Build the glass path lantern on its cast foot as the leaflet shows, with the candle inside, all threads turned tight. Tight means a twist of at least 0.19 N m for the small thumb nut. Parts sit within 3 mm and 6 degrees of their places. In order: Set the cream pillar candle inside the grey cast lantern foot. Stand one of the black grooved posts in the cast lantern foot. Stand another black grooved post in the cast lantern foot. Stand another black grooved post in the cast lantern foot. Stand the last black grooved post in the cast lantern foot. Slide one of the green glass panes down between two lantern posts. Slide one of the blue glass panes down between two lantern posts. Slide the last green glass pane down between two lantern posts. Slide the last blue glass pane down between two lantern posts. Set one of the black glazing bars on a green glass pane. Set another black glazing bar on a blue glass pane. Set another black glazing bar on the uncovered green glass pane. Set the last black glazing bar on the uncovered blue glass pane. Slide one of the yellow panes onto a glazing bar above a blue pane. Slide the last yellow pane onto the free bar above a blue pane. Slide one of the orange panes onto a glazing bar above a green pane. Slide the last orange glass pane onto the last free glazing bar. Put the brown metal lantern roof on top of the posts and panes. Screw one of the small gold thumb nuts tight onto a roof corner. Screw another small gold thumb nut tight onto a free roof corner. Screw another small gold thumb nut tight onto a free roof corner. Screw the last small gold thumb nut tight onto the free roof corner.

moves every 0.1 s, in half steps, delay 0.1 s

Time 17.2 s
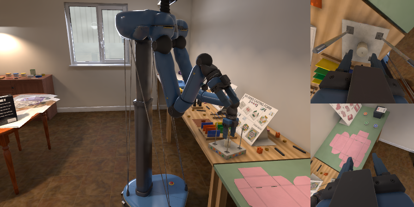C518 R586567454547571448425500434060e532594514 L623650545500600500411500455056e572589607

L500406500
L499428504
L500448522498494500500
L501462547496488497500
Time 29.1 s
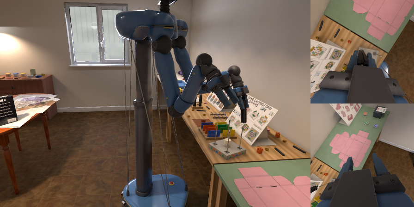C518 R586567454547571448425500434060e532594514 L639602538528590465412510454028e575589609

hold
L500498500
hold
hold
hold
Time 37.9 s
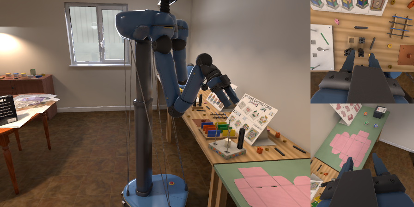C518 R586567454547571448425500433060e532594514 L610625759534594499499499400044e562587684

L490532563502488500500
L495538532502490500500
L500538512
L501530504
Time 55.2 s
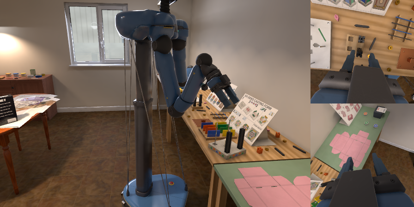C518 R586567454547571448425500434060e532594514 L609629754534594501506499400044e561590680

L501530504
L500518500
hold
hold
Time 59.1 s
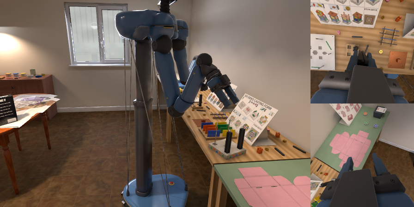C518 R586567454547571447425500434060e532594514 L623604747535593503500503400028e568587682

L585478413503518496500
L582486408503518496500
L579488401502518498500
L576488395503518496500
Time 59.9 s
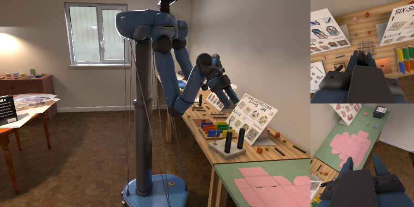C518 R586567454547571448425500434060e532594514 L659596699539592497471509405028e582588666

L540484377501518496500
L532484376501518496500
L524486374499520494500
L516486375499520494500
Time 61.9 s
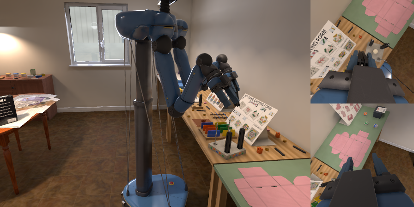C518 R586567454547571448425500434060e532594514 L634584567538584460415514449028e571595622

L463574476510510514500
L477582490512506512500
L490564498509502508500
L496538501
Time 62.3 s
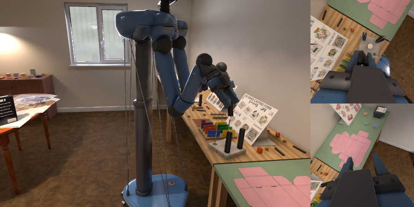C518 R586567454547571448425500434060e532594514 L627600562528589465411510455028e564597624

L498518502
hold
hold
hold
hold
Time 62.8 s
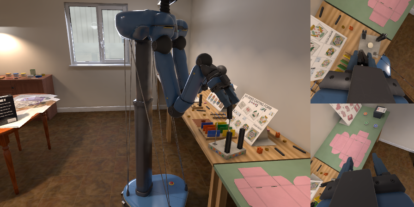C518 R586567454547571448425500434060e532594514 L627604563527590465411510455028e562597626

L502500498
L505502497
L502506498
L500510500
L498512502
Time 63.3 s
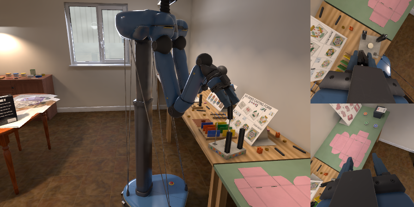C518 R586567454547571448425500434060e532594514 L628605562527590465411510455028e562597626

L498514502
L498514500
L498512500
L500512500500500502500
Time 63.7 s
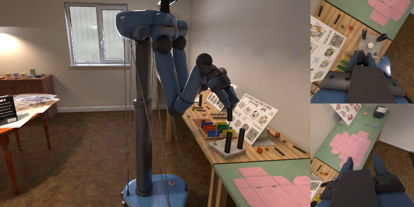C518 R586567454547571448425500434060e532594514 L627607562527590465411510455028e560598627

L502514500501500506500
L513512496503500517500
L520510491506502523500
L515504494505502517500
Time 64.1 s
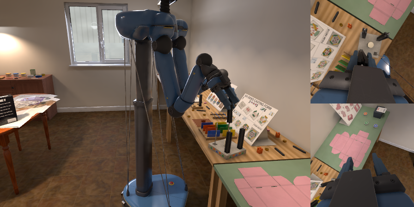C518 R586567454547571448425500434060e532594514 L629611562522592467411505455028e563597626

hold
hold
hold
L500514500
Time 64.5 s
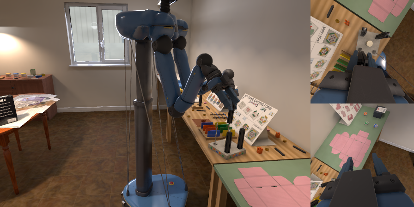C518 R586567454547571448425500434060e532594514 L631612561514594469410499456028e567596623

L500534500
L500556500
L500572500
L500578500
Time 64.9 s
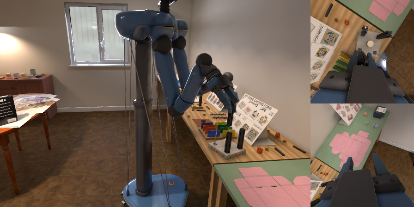C518 R586567454547571448425500434060e532594514 L631619561515594469410499456028e565597625

L500578500
L500578498
L500572498
L500554498
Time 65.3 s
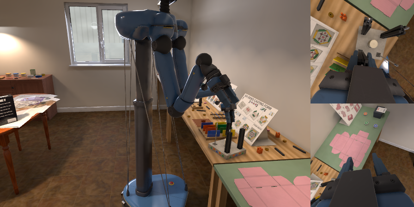C518 R586567454547571448425500434060e532594514 L631637561515593468410499456028e560598629

L503538496
L503528496
L503520496
hold
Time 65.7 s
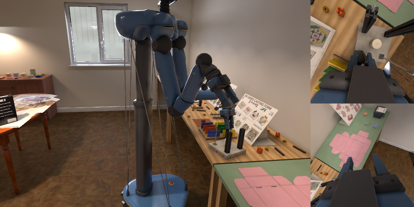C518 R586567454547571448425500434060e532594514 L631646561515594468410499455028e559598629

L501504496
hold
hold
L501506496502500500516
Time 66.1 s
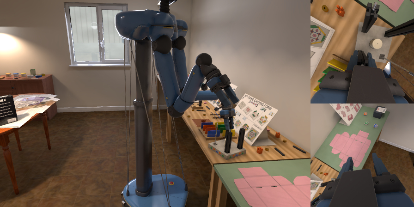C518 R586567454547571448425500434060e532594514 L631647561515594468410499456028e559598629

hold
hold
hold
hold
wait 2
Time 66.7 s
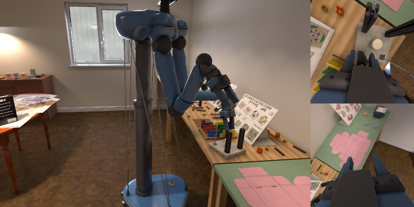C518 R586567454547571448425500434060e532594514 L630648561515594468410499456043e559598629

hold
hold
L500498502
hold
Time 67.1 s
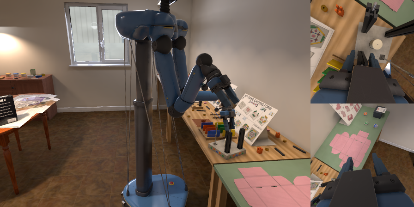C518 R586567454547571448425500434060e532594514 L631648561515594469410500456044e559598629

hold
L500496500
L500482500
L500464500
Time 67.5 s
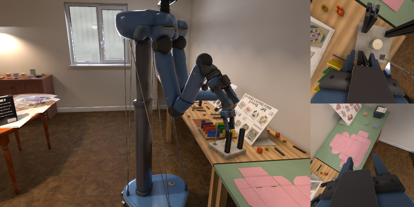C518 R586567454547571448425500434060e532594514 L631647561515594469410500456044e559598629

L500436500
L500418500
L502422500500498500500
L501438506
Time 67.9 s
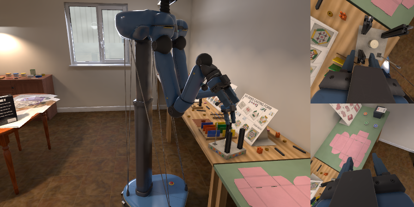C518 R586567454547571448425500434060e532594514 L631637561515594469410500456044e561598628

L500454526500494500500
L498466550500486500500
L497476581500482500500
L497482607500480500500
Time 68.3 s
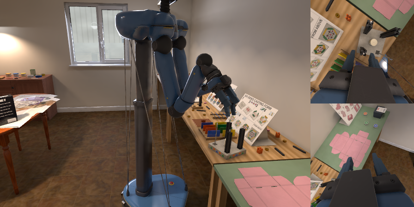C518 R586567454547571448425500434060e532594514 L631623567517594470413500450044e561598629

L495490619500480502500
L497496621502480502500
L497500621502480500500
L497502621502480498500
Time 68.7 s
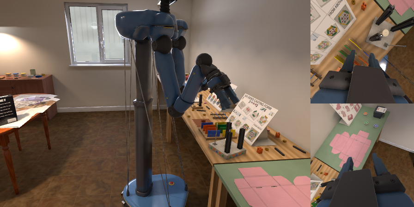C518 R586567454547571448425500434060e532594514 L630620592521594472422499437044e552600637

L497502621502480500500
L497504621500480500500
L496504623500480500500
L496504623502480500500
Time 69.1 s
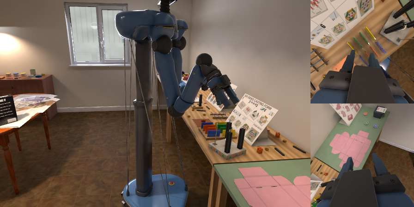C518 R586567454547571448425500434060e532594514 L629621619525594476432499426044e543600641

L496502623502480500500
L496504623502480500500
L498504623502480500500
L498504623502480500500
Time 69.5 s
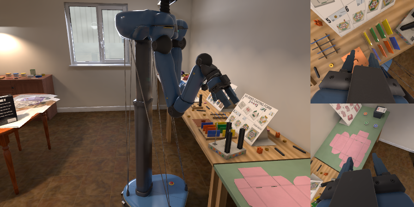C518 R586567454547571448425500434060e532594514 L628621646528594480444499417044e542600639

L496504625502478500500
L496504625502480500500
L498502623502480500500
L498502625502480500500
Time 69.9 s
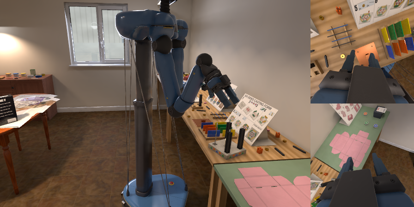C518 R586567454547571448425500434060e532594514 L627622673531594484458499409044e548600642

L496504625502480500500
L496504625502480500500
L496502625502480500500
L498502625502480500500
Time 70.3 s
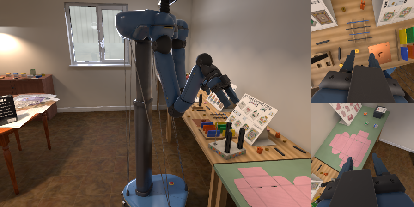C518 R586567454547571448425500434060e532594514 L626623701533594489472499404044e557599653

L498504625502480500500
L496504625502478500500
L496508625502478500500
L496512623502478500500
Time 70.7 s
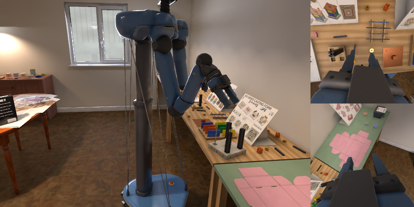C518 R586567454547571448425500434060e532594514 L625623728534594495488499401044e564594668

L496518613502480500500
L497526595502482500500
L498534562502486500500
L499538532502490500500
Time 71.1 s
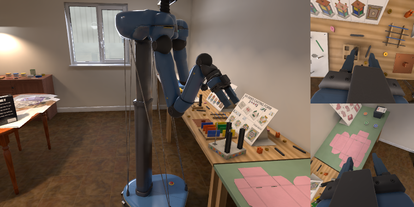C518 R586567454547571448425500433060e532594514 L624628752534594500503499400044e568587683

L500536512
L502530502
hold
L500504500
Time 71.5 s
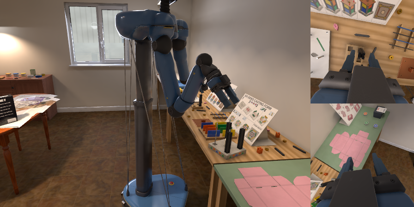C518 R586567454547571448425500434060e532594514 L624635757534594502507500400044e568586684

L500502500
hold
hold
hold
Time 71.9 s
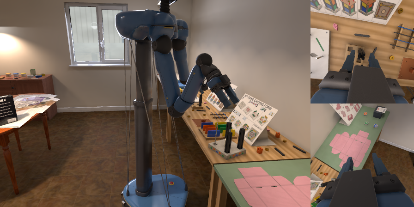C518 R586567454547571448425500434060e532594514 L624636756534594502507500400044e568586684

L502516500500502498500
L502536500500504498500
L500554500
L500562500
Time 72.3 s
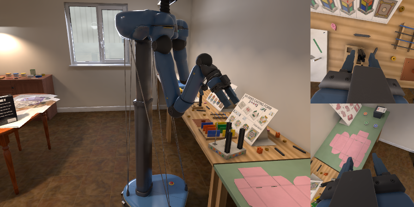C518 R586567454547571448425500434060e532594514 L625642756534594502505500400044e568586684

L500552500
L500536500
L500518498
hold
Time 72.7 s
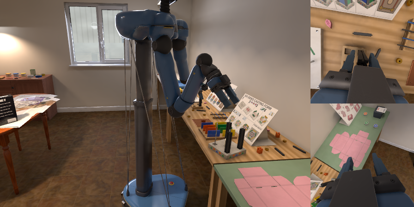C518 R586567454547571448425500434060e532594514 L625652756534594502505500400044e568585685

hold
L500498500500500500468
L500500502
L500502502
hold
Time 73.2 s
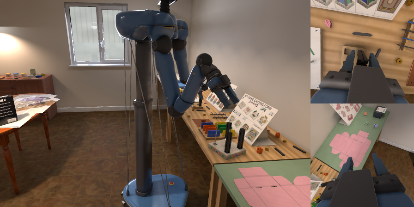C518 R586567454547571448425500434060e532594514 L625652756534594502505500400044e568585685

hold
hold
hold
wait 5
L500482500
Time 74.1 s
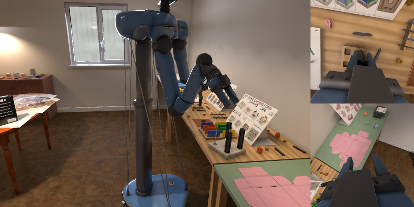C518 R586567454547571448425500434060e532594514 L625653756534594502505500400028e568585685

L500462500
L505444497500502500500
L514432490
L533430471500506502500
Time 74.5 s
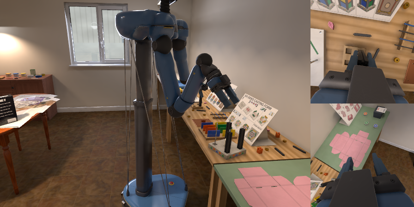C518 R586567454547571448425500434060e532594514 L625645756535594502505500400028e568586684

L554438452500510502500
L572450433502514502500
L580460420502516500500
L581470412502516500500
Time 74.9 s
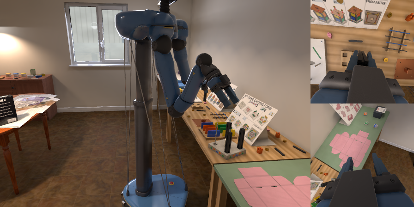C518 R586567454547571448425500434060e532594514 L636631746533594500498501400028e572586680

L578476405502516500500
L571482400502516500500
L567482397502516500500
L562482391502518500500
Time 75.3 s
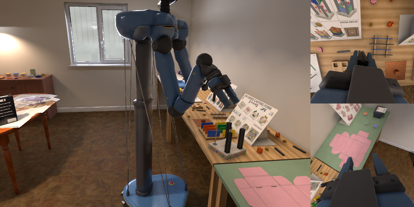C518 R586567454547571448425500434060e532594514 L654626725532595498485503401028e578588672

L557482384502518500500
L552482381502518498500
L546480378500518498500
L539480375500518498500
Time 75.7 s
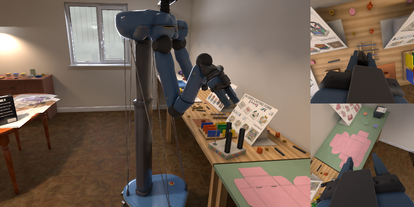C518 R586567454547571448425500434060e532594514 L665622703532595496474505404028e582589662

L531480371502516498500
L523480370502516498500
L515478371500518498500
L507478371500518498500
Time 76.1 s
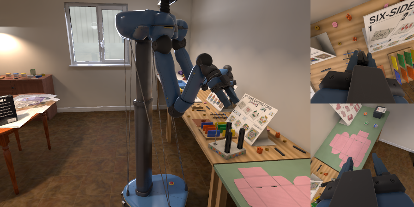C518 R586567454547571448425500434060e532594514 L674618671532594494460508409028e584591652

L499480372500516498500
L492480375500516498500
L486480376501518496500
L477480377499516496500
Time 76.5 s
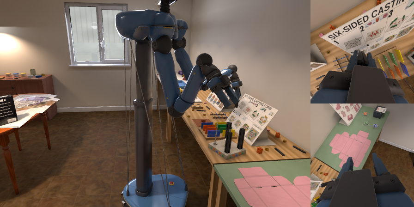C518 R586567454547571448425500434060e532594514 L674614645533594491450509414028e583592643

L469480379498516498500
L461478380498518498500
L454478381499518496500
L446478382499516496500
